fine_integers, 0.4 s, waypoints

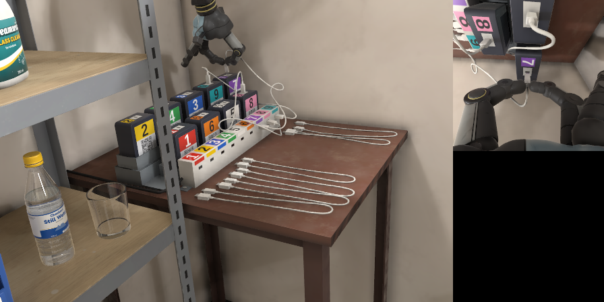R 836 -462 188, -3 -38 -92, 99 -11 1, 4, tips 0 -17 158, 30 127 155, 0 11 160, -30 126 156. Base. Camera 191 822 484, 43 -82 -37, -90 -43 -9
83612,-46212,18838,21211,18934,-4112,439,0,-1664,15751,3034,12697,15472,0,1105,16026,-3034,12598,15555,0,0,0

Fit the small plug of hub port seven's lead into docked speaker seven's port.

83537,-46294,18451,21210,18934,-4115,0,0,-394,14931,3034,12718,15401,0,-1015,14545,-3034,12634,15607,43,-3,-2
